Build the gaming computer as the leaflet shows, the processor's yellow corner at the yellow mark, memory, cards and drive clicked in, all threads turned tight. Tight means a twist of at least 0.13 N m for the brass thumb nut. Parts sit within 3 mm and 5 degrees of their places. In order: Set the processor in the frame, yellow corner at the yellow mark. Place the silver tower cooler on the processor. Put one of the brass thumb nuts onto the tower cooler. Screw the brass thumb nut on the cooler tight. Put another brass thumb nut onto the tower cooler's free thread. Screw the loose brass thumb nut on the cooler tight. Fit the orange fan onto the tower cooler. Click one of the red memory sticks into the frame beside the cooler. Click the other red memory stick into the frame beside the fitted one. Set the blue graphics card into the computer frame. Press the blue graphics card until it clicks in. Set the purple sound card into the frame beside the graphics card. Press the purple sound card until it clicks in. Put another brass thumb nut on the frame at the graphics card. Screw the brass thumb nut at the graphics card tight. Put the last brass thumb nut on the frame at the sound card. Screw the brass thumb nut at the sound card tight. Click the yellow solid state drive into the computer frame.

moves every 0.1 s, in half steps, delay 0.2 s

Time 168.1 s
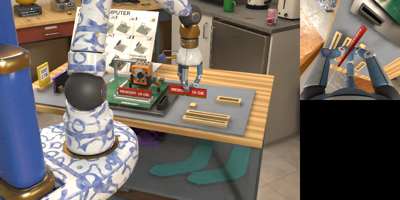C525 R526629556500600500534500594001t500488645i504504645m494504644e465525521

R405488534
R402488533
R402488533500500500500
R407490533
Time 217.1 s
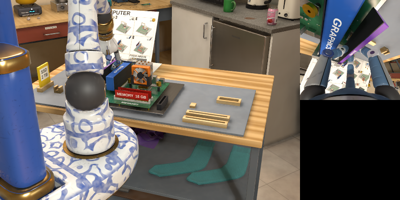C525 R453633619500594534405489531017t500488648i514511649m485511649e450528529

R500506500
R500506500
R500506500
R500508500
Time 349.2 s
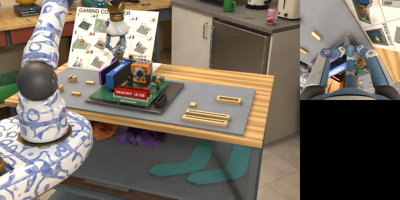C525 R461628644499600502600501504012t500489645i510509648m515492633e423553572

Rt500501499i499499499
Rt500499500i501500500m499501500
Rt500499499i500500499
Rt500499499i499501499m498502501
Rt500499499i499501499m497502501
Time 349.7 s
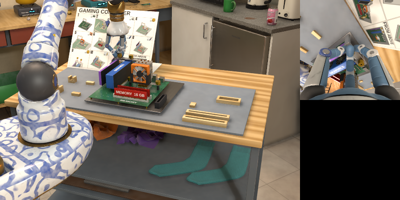C525 R461628643499600502600501503017t500485645i515509649m515492632e423553571

Rt500492500i504503498m482510507
Rt500488501i505503497m468518512
Rt500491502i505502498m461522514
Rt500498501i502500500m460522514
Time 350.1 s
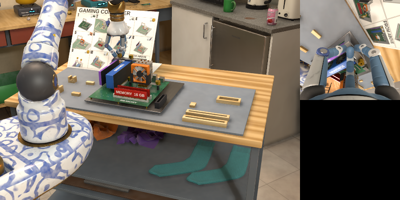C525 R461628643499600501600501503018t500480645i517511647m509495632e423553571

R504508495497486499500t500503501m461521513
R507514492496454500500t500504500m462521512
R509516491496444500500i499499500m462521512
R507518492498464501500m462521512
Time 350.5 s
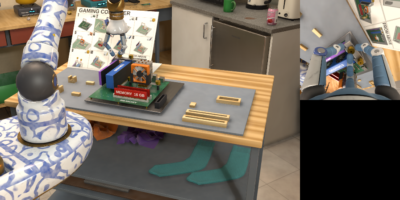C525 R461626642499600501598500518024t500477647i520512647m488507638e424552571

Rm497502503
Rm503500503
Rm506497502
Ri499499500m508497502
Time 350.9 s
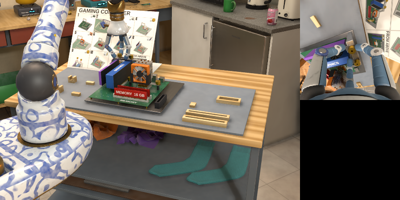C525 R462627641500600500594500533038t500478646i520512647m468517648e424552571

R499510503i499499500m506499501
R498512505t500505500m509496498
R496512509i499500499m512495497
R494512510t500505500m511495498
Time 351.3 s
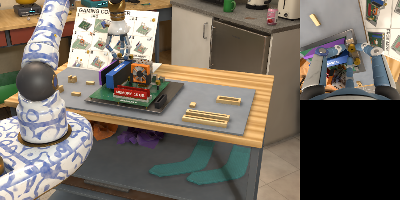C525 R463627641501600499595500533036t500479646i520511647m470515649e424552571

Rt500505500m509497498
Rt500505500m507497499
Rt500499500m505497500
hold
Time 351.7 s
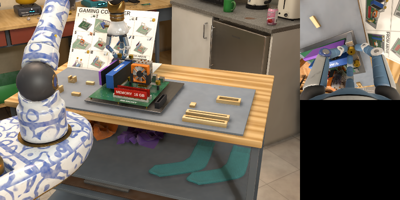C525 R461628642500600499594501533025t500485646i519511646m480512647e424553571

Rm504497500
R500504504500518500500m504498500
R500504504500544500500m504498500
R499504503502562499500m504498500
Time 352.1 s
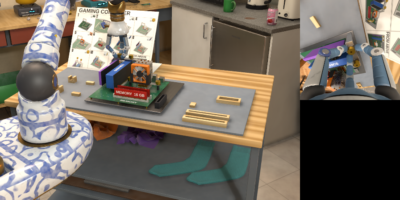C525 R462628642499600499596501529021t500484646i519511646m485508646e425553571

R498504501502568499500m500501500
R498504501500552500500t500507497i491494496m508494495
R499504503500526500500t500514493i482489490m516488489
Rt500518490i478487487m521483484
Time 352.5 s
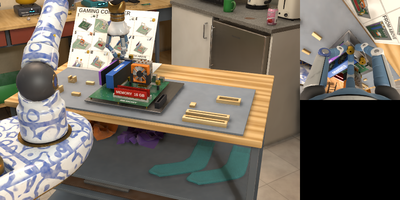C525 R462628642499600500599501487019t500484646i518510646m489511646e423554572

Ri481489488
hold
R498502505500512500500t500517491i480489488
R498502505500532500500
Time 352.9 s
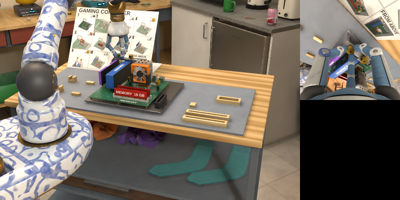C525 R462628642500600500599500484017t500485645i516509645m490511646e423554572

R498502505501534502500
R500502504501520502500i479491488m518480484
hold
hold
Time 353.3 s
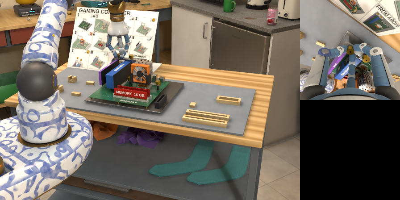C525 R462628642499600500594501467018t500485645i517508645m491514646e422554572

R501500502500500500500i478492488m517478484
hold
Ri478493488m517477484
hold
R500500500500500500500
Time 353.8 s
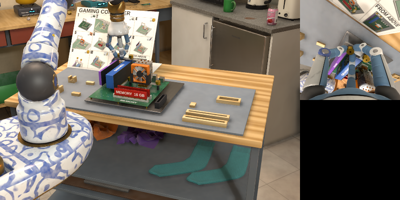C525 R462628642500600500595500468018t500485645i517508645m491513646e422554572

Ri477494488m516476484
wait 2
Rt500516492i480492490m517479485
Rt500507497i490498496m507489495
Rt500499500i500501500m499500500
Rt500499500i501501500m499501500
Rt500498500i502501500m498501500
Rt500498500m497501500
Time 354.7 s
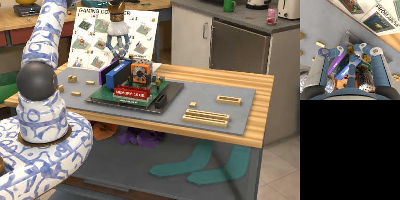C525 R462628642500600500595500468020t500483646i518509645m491514646e422554572

hold
Ri500499500
Rt500499500i498499500
Ri498499500
hold
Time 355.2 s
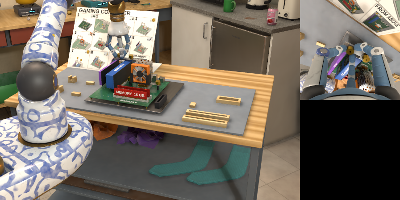C525 R462628642500600500595500468023t500481645i518508645m488515646e422554572

hold
R499498503500502500500
R498498505
R498496505500502500500
R500496504
hold
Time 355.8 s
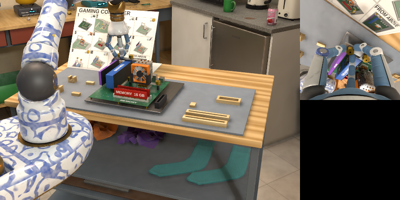C525 R462628643500600500594500467023t500481645i518508645m488515646e422554573

Rm501499499
Rm502498499
hold
R500498500t500498500i501501500m500499499
R499496498
R499494498
Rt500498501i502501501m495500501
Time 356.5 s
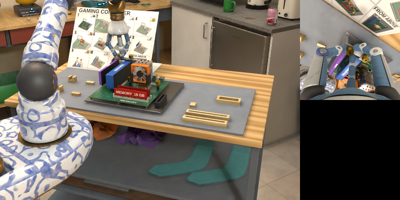C525 R462628643500600500594500466024t500481645i517508645m487516646e422555573

Rt500498501i502502501m493499501
Rt500498501i502502501m494498501
Ri501502501m496498501
Rt500499500
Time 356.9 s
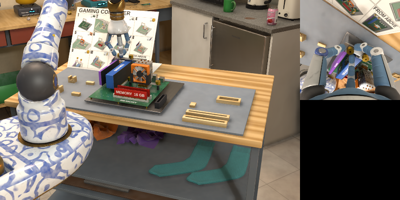C525 R462627643500600500594500466029t500478646i519510646m483514646e422554573

Rt500499500i501501500
Rt500503500i497499500m502497500
Rt500504500i495498500m504496500
Rt500504500m505497500
R500500500t500504500i495497500m505497500
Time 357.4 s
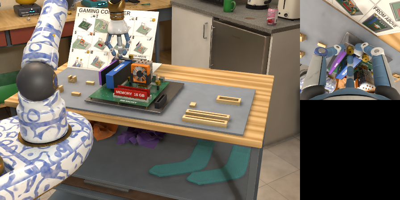C525 R462627643500600500594500466030t500477646i520511647m480512647e422555573

Rt500504500i495497500m505497500
Rt500504501i495497500m505497500
Rt500504500i500500499m501499499
Rt500501499i497498498m503498498
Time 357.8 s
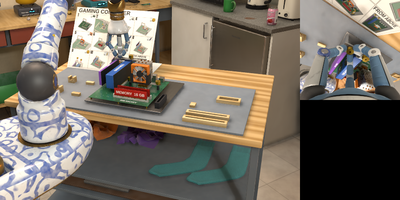C525 R462627643500600500594500466018t500483646i515509647m485508647e422555573

Rt500506496i489493494m511494494
Rt500512494i481489490m518489490
Rt500516492i478487486m522487486
Rt500515492i479488487
hold
Ri480487487
